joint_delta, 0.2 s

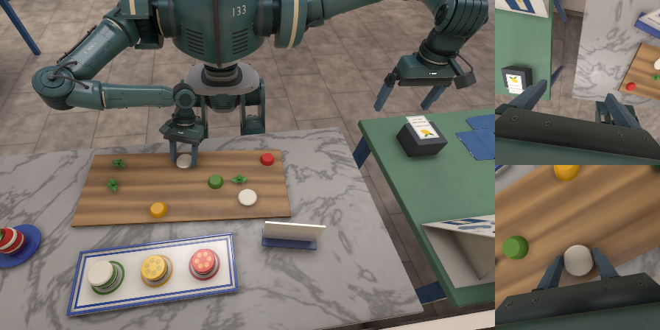R joints 82 35 -108 133 -132 91 120, 351 -125 890, 39 -12 -91, -28 -96 1, 56. L joints -18 114 29 94 113 -97 15, 400 448 1149, 0 0 -100, 0 -100 0, 110. Torso joints 417. Base. Camera 870 27 1585, -57 6 -82, 6 100 3

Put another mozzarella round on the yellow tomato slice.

R500502499502496499502498 B500500500
